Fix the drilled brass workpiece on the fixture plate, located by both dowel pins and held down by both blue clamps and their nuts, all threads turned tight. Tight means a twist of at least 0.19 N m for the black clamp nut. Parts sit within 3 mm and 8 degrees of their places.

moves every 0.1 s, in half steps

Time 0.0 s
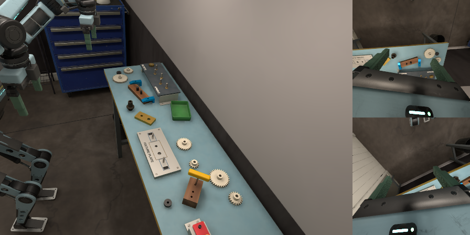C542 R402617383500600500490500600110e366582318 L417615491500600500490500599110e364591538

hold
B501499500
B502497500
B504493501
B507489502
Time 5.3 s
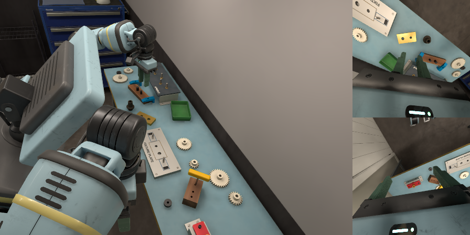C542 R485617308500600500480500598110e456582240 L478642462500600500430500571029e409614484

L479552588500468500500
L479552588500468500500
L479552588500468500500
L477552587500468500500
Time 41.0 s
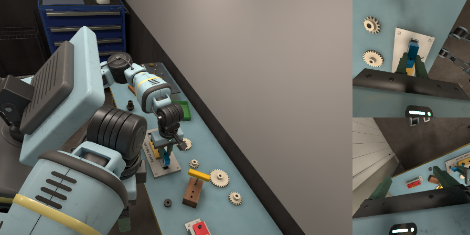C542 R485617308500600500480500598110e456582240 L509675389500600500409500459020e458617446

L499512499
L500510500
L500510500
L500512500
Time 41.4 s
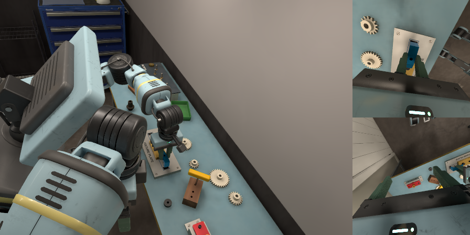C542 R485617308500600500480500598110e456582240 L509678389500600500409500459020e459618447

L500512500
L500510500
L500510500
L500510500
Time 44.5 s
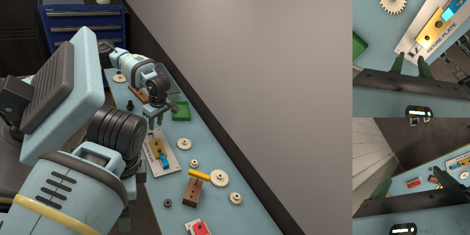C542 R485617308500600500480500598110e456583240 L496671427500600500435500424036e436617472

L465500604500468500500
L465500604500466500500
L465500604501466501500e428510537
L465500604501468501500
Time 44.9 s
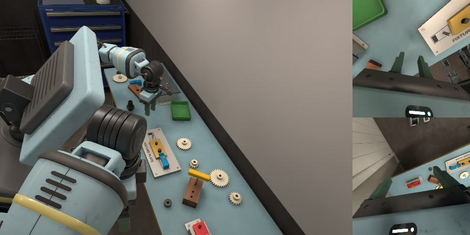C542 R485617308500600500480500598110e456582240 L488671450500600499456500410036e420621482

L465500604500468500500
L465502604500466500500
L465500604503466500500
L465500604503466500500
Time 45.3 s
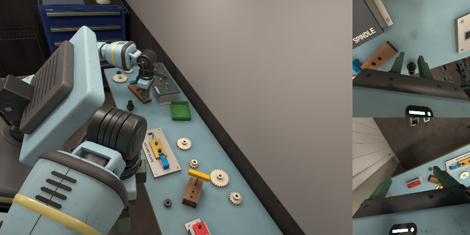C542 R485617308500600500480500598110e456582240 L480672473500600500480500402036e406626488

L464500602500466500500
L465500604500466500500
L465500604501468501500e469508505
L465500604501468501500e473506503
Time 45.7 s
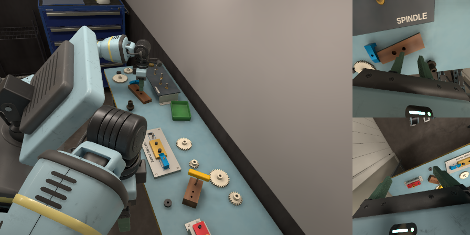C542 R485617308500600500480500598110e456582240 L472672496500600499506499400036e397629490

L465500604500468500500e480506502
L465502604500466500500e487504501
L467504597503468500500
L472510584503474500500
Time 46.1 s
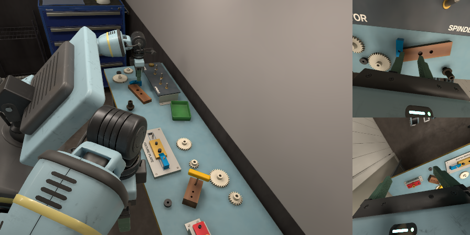C542 R485617308500600500480500598110e456583240 L464672518500600499530499405036e394631490

L483526557501482501500
L491534531501490501500
L497524511
L500508503501498499500
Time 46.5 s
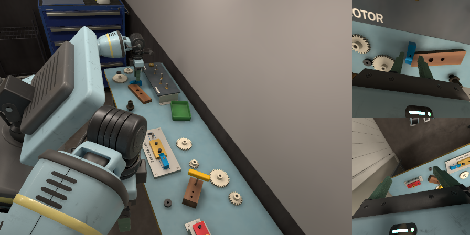C542 R485617308500600500480500598110e456583240 L462678525500600500537500407036e394632490

hold
hold
hold
L494514500
L487528498500498500500
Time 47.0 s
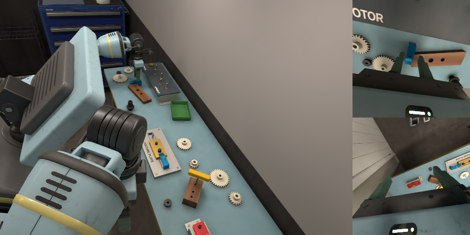C542 R485617308500600500480500598110e456583240 L462679525500600500537500407036e393633490

L490532498
L496526498
L500516500
hold
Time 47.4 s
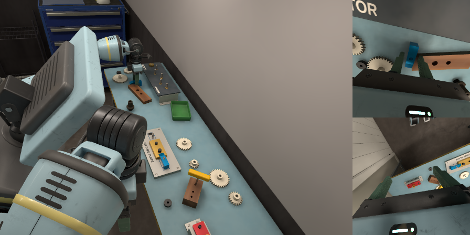C542 R485617308500600500480500598110e456583240 L460685524500600500538500408036e391634490

hold
L500498500500500500464
hold
hold
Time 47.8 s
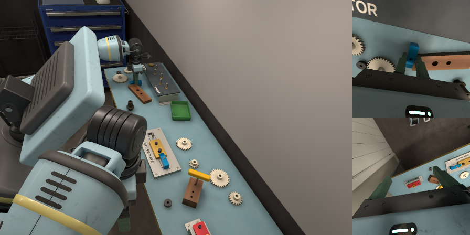C542 R485617308500600500480500598110e456583240 L460685524500600500538500408021e391634490

hold
hold
hold
L500480500
L500458500
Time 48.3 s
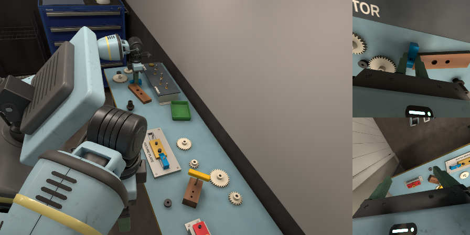C542 R485617308500600500480500598110e456583240 L460682525500600500538500408020e391634490

L502436496500498500500
L505426487500494500500
L511434465500484500500
L519454441500474500500
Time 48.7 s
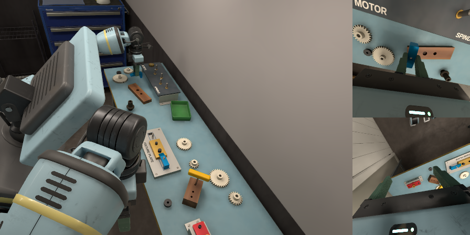C542 R485617308500600500480500598110e456583240 L462667519500600500546500411020e393631490

L525478422500466500500e501488499
L530494406500460500500e504488499
L531500402499458501500
L530502401497456500500
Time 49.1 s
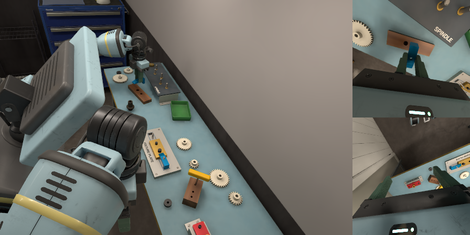C542 R485617308500600500480500598110e456583240 L469666499500600500570500429020e394629490

L530500401499456499500
L531500402500456500500
L533500401499456501500
L533500401497456500500e540474490
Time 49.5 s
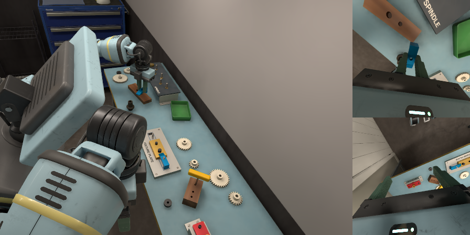C542 R485617308500600500480500598110e456582240 L476666477500600500590500456020e400627489

L531500402499454499500
L530498403500454500500
L530500401499456501500
L531500402499456499500
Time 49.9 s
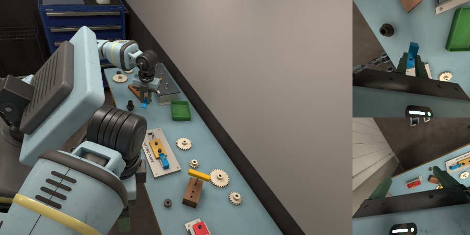C542 R485617308500600500480500598110e456582240 L483666455500600500599500489020e411621485

L533500403499456499500e559472472
L531500402500456500500e562468467
L530500403500456500500e563470462
L530502406499458501500e562472458
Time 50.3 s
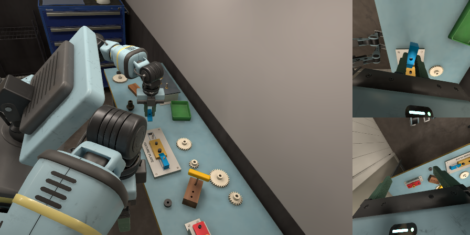C542 R485617308500600500480500598110e456582240 L490666433500600500598500522020e425615478

L528514416497462500500e556484461
L522526430499468499500
L513536458500480500500
L505538482500492500500
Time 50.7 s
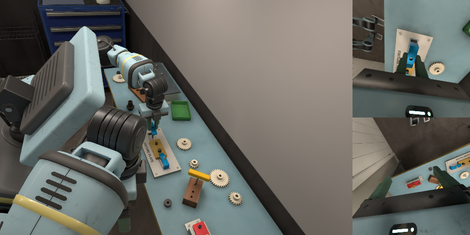C542 R485617308500600500480500598110e456583240 L494672421500600500592500540020e435613471

L500524497
hold
hold
hold
hold
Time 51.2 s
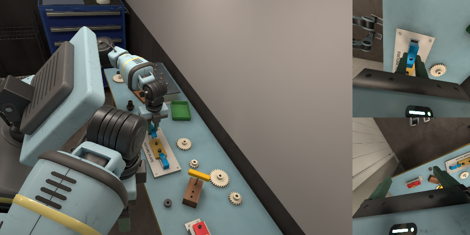C542 R485617308500600500480500598110e456583240 L494674420500600500591500540020e436614471

L501502501500498500500
L504506502
L504510502
L504510502
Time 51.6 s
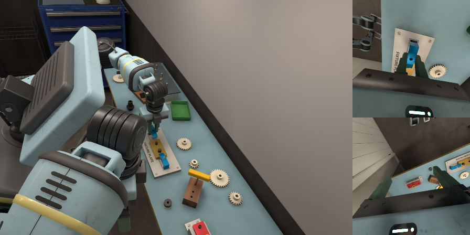C542 R485617308500600500480500598110e456583240 L495676421500600500591500541020e436615471

L503510500
L500510500
L500510500
L500510500
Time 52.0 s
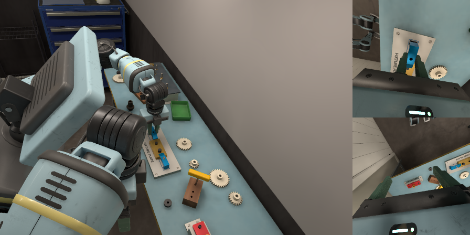C542 R485617308500600500480500598110e456583240 L495678421500600500591500541020e437616471

L500510500
L500510500
L500510500
L500510500
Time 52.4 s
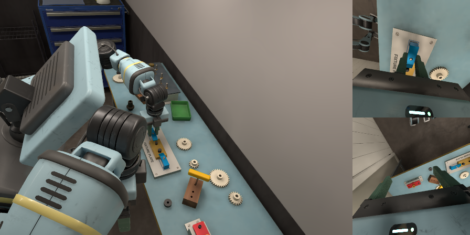C542 R485617308500600500480500598110e456583240 L495680421500600500591500541020e437617471

L500510500
L500508500
L500508500
L500510500
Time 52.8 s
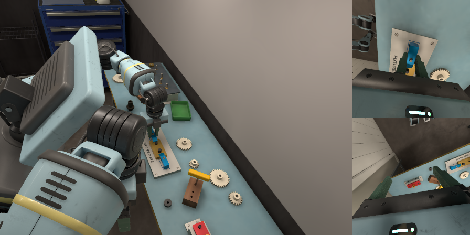C542 R485617308500600500480500598110e456583240 L495682421500600500591500541020e437618471

L500512500
L500514500
L500500500
hold
